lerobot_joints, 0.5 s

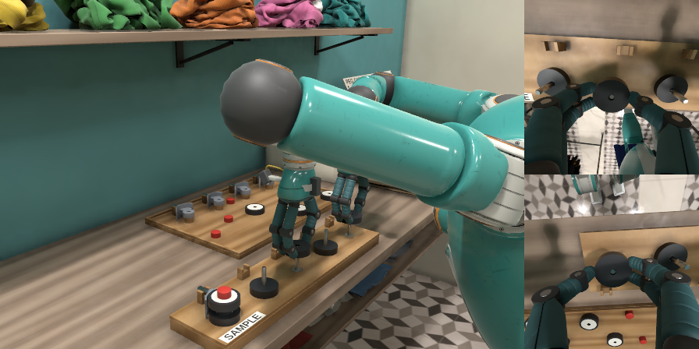R joints 116 50 -70 127 98 -90 23, 358 -40 78, 0 2 -100, 17 99 2, 41, tips 0 -29 145, 12 28 146, -12 28 146. L joints 133 73 -96 129 -75 77 -20, 394 158 78, -2 2 -100, -17 -99 -2, 41, tips 0 29 145, 12 -28 146, -12 -29 147. Torso joints 365. Base. Camera 61 909 468, 45 -84 -30, -88 -48 1
{"right_j1.pos": 116.1, "right_j2.pos": 50.5, "right_j3.pos": -69.7, "right_j4.pos": 127.0, "right_j5.pos": 97.9, "right_j6.pos": -90.3, "right_j7.pos": 22.5, "right_grip.pos": 32, "right_thumb_x.pos": 0.0, "right_thumb_y.pos": -29.4, "right_thumb_z.pos": 145.2, "right_index_x.pos": 11.5, "right_index_y.pos": 28.2, "right_index_z.pos": 146.4, "right_middle_x.pos": -11.5, "right_middle_y.pos": 28.5, "right_middle_z.pos": 146.4, "left_j1.pos": 132.9, "left_j2.pos": 73.5, "left_j3.pos": -95.6, "left_j4.pos": 129.2, "left_j5.pos": -75.2, "left_j6.pos": 76.9, "left_j7.pos": -19.7, "left_grip.pos": 32, "left_thumb_x.pos": 0.0, "left_thumb_y.pos": 29.3, "left_thumb_z.pos": 145.2, "left_index_x.pos": 11.5, "left_index_y.pos": -28.5, "left_index_z.pos": 146.5, "left_middle_x.pos": -11.5, "left_middle_y.pos": -28.7, "left_middle_z.pos": 146.9, "t1.pos": 365.2, "forward.pos": 0.0, "left.pos": 0.0, "turn_left.pos": 0.0}

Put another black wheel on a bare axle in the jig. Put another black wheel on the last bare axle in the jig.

{"right_j1.pos": 112.5, "right_j2.pos": 49.4, "right_j3.pos": -72.6, "right_j4.pos": 127.7, "right_j5.pos": 92.3, "right_j6.pos": -88.3, "right_j7.pos": 23.1, "right_grip.pos": 20, "right_thumb_x.pos": 0.0, "right_thumb_y.pos": -16.3, "right_thumb_z.pos": 142.0, "right_index_x.pos": 11.5, "right_index_y.pos": 18.5, "right_index_z.pos": 144.3, "right_middle_x.pos": -11.5, "right_middle_y.pos": 18.1, "right_middle_z.pos": 144.3, "left_j1.pos": 129.9, "left_j2.pos": 71.9, "left_j3.pos": -98.8, "left_j4.pos": 130.0, "left_j5.pos": -80.4, "left_j6.pos": 73.0, "left_j7.pos": -17.8, "left_grip.pos": 20, "left_thumb_x.pos": 0.0, "left_thumb_y.pos": 17.1, "left_thumb_z.pos": 142.2, "left_index_x.pos": 11.5, "left_index_y.pos": -19.1, "left_index_z.pos": 144.5, "left_middle_x.pos": -11.5, "left_middle_y.pos": -17.9, "left_middle_z.pos": 144.6, "t1.pos": 365.4, "forward.pos": -0.1, "left.pos": 0.0, "turn_left.pos": 0.0}
